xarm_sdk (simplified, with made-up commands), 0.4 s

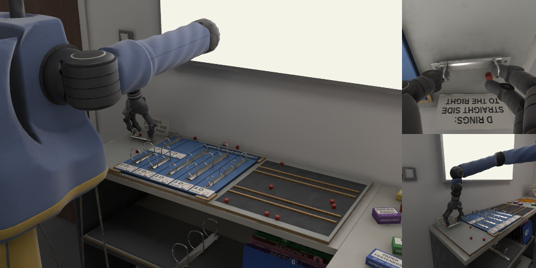R 768 222 833, 24 3 -97, 5 100 4, 63, tips 0 -44 176, 15 44 175, -15 38 175. Base. Camera -735 -1113 1599, 77 52 -36, 56 -83 -1
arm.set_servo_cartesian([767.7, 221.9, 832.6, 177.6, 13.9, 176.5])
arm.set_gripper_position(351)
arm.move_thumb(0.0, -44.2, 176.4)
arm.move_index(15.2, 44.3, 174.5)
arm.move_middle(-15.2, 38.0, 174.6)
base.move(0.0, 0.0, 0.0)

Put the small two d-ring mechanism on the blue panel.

arm.set_servo_cartesian([770.7, 193.1, 851.2, 177.7, 14.4, 185.0])
arm.set_gripper_position(265)
arm.move_thumb(0.0, -40.4, 176.1)
arm.move_index(15.2, 36.8, 173.0)
arm.move_middle(-15.2, 38.1, 174.5)
